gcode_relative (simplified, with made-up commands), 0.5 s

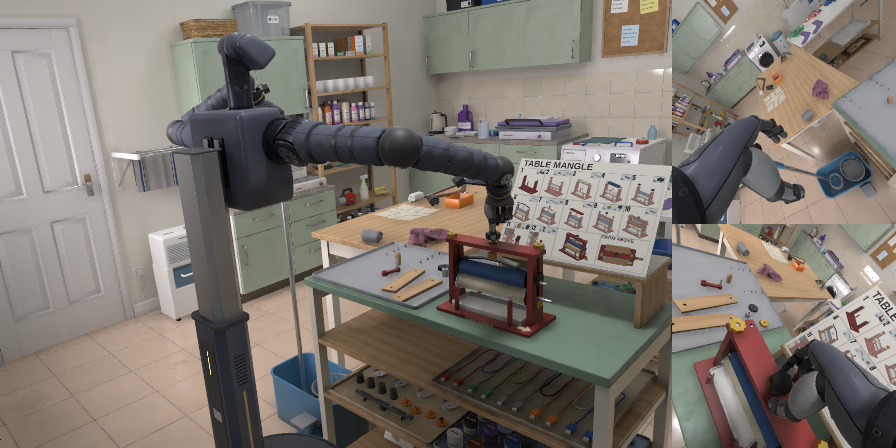R 454 -556 246, 0 0 -100, 84 55 0, 28, tips 15 17 125, 15 77 126, 6 44 74, -10 41 66, -21 39 59. L 410 345 512, 0 1 -100, -100 0 0, 75, tips 15 -2 125, 24 -92 125, 6 -92 126, -10 -40 66, -21 -40 59. Base. Camera -815 -1356 701, 63 73 -26, 74 -67 -8

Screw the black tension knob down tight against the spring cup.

T1 G91 G1 X0.3 Y-0.5 Z-0.3 A0.3 B0.1 C49.4 S27.9
T2 G91 G1 X0.0 Y0.0 Z0.0 A0.0 B0.0 C0.0 S75.4
